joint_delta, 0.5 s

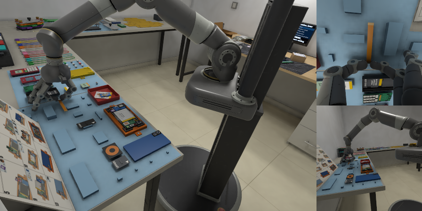R joints -22 55 8 68 -22 62 -47, 692 328 21, 5 8 -100, 50 86 9, 5, tips 0 -17 158, 30 102 173, 0 12 160, -30 104 172. Torso joints 703. Base. Camera 47 863 534, 25 -79 -56, -92 -37 10

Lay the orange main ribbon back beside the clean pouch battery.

R500494500501499507498495t500509495i500493502m500486491r500495503 B500500500
